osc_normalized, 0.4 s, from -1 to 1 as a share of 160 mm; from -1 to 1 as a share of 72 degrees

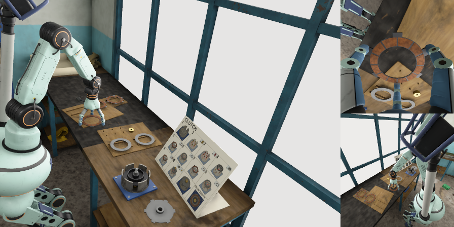R 327 124 75, 0 1 -100, 99 16 0, 133, tips 0 -75 148, 65 37 148, -65 37 148. Base. Camera -160 -1184 922, 56 68 -48, 81 -57 15

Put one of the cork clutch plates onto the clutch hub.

[0.024, -0.597, 0.060, 0.001, 0.000, -0.027, -0.66, 0.000, 0.000, 0.000, 0.005, -0.006, 0.000, -0.002, -0.009, 0.000, 0.000, 0.000, 0.000]
